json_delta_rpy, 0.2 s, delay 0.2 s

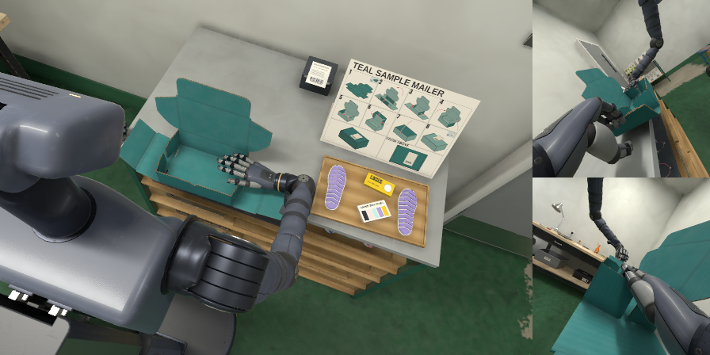R 435 -111 834, -13 62 -77, 9 78 62, 29, tips 56 104 74, 27 144 97, 4 153 102, -18 145 97, -40 124 82. L 422 295 902, 11 -56 -82, -15 80 -57, 34, tips 15 -23 124, 21 -72 125, 4 -72 126, -12 -72 122, -27 -75 109. Base. Camera -39 -268 1856, 46 7 -88, 32 -94 10

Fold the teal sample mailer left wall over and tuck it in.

{"right": {"grip": 0.36}, "left": {"position": {"x": -0.1, "y": -13.9, "z": -3.1}, "grip": 0.36}}
